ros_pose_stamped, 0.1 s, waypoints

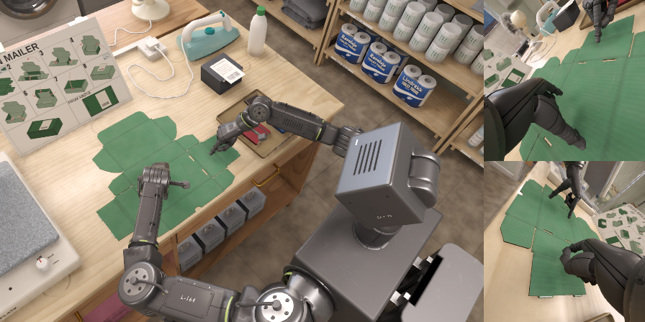R 566 -189 878, 5 7 -100, 56 83 9, 0, tips 28 66 80, 24 89 104, 5 34 54, -8 32 50, -18 32 46. L 602 43 889, -1 0 -100, -76 65 1, 60, tips 13 11 103, 13 -88 104, 5 -37 62, -9 -33 56, -18 -32 51. Base. Camera 80 405 1945, 32 -46 -83, -74 -66 9
right_pose: {position: {x: 0.5661, y: -0.1893, z: 0.8782}, orientation: {x: 0.292, y: 0.955, z: 0.041, w: 0.012}}
right_gripper: {position: 0.0000}
right_thumb: {thumb_x: 0.0277, thumb_y: 0.0659, thumb_z: 0.0795}
right_index: {index_x: 0.0238, index_y: 0.0888, index_z: 0.1043}
right_middle: {middle_x: 0.0047, middle_y: 0.0338, middle_z: 0.0540}
right_ring: {ring_x: -0.0081, ring_y: 0.0319, ring_z: 0.0495}
right_little: {little_x: -0.0183, little_y: 0.0316, little_z: 0.0458}
left_pose: {position: {x: 0.6024, y: 0.0432, z: 0.8888}, orientation: {x: 0.416, y: -0.909, z: -0.002, w: 0.002}}
left_gripper: {position: 0.0601}
left_thumb: {thumb_x: 0.0127, thumb_y: 0.0106, thumb_z: 0.1032}
left_index: {index_x: 0.0127, index_y: -0.0876, index_z: 0.1043}
left_middle: {middle_x: 0.0054, middle_y: -0.0365, middle_z: 0.0624}
left_ring: {ring_x: -0.0085, ring_y: -0.0333, ring_z: 0.0560}
left_little: {little_x: -0.0179, little_y: -0.0324, little_z: 0.0507}
base: {forward: 0.0000, left: 0.0000, turn_left: 0.000}

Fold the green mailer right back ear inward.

right_pose: {position: {x: 0.5651, y: -0.1893, z: 0.8603}, orientation: {x: 0.292, y: 0.955, z: 0.043, w: 0.015}}
right_thumb: {thumb_x: 0.0273, thumb_y: 0.0668, thumb_z: 0.0793}
right_index: {index_x: 0.0242, index_y: 0.0919, index_z: 0.1021}
right_middle: {middle_x: 0.0047, middle_y: 0.0338, middle_z: 0.0539}
right_ring: {ring_x: -0.0081, ring_y: 0.0320, ring_z: 0.0494}
right_little: {little_x: -0.0177, little_y: 0.0317, little_z: 0.0462}
left_pose: {position: {x: 0.6016, y: 0.0432, z: 0.8710}, orientation: {x: 0.419, y: -0.908, z: 0.001, w: 0.003}}
left_gripper: {position: 0.0606}
left_thumb: {thumb_x: 0.0126, thumb_y: 0.0104, thumb_z: 0.1033}
left_index: {index_x: 0.0136, index_y: -0.0891, index_z: 0.1042}
left_middle: {middle_x: 0.0054, middle_y: -0.0370, middle_z: 0.0624}
left_ring: {ring_x: -0.0084, ring_y: -0.0332, ring_z: 0.0564}
left_little: {little_x: -0.0176, little_y: -0.0324, little_z: 0.0506}
base: {forward: -0.0006, left: 0.0010, turn_left: 0.001}
